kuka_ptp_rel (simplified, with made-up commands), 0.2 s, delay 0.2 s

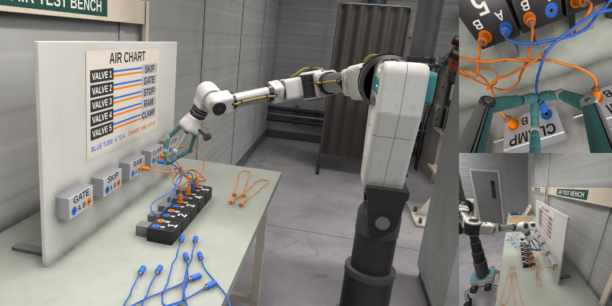R joints 72 63 -87 97 62 -56 2, 694 -416 143, 46 0 -89, 68 64 36, 2, tips 0 -2 199, 9 8 199, -8 4 198. Torso joints 484. Base. Camera 153 1034 607, 21 -94 -26, -97 -23 7

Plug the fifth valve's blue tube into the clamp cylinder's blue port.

PTP_REL {A1 0.08, A2 -0.62, A3 0.12, A4 -1.01, A5 0.32, A6 0.02, A7 -0.52}
GRIP(0.0)
